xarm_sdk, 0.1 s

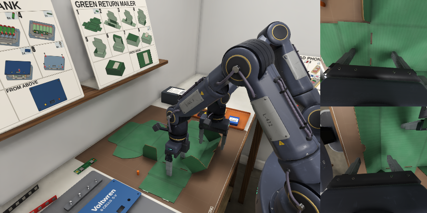R 386 -44 53, 0 0 -100, 100 6 0, 80. L 476 102 15, 0 0 -100, 2 -100 0, 110. Base. Camera 192 696 593, 46 -77 -45, -86 -52 0
right.set_servo_cartesian([385.7, -44.3, 53.3, -179.9, -0.1, 93.3])
right.set_gripper_position(616)
left.set_servo_cartesian([475.5, 101.6, 14.7, 179.9, -0.2, 1.2])
left.set_gripper_position(849)
base.move(0.0, 0.0, 0.0)

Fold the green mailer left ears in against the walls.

right.set_servo_cartesian([395.4, -43.7, 41.8, -179.9, -0.1, 93.4])
left.set_servo_cartesian([473.3, 102.2, 1.3, 180.0, 0.1, 0.7])
left.set_gripper_position(850)
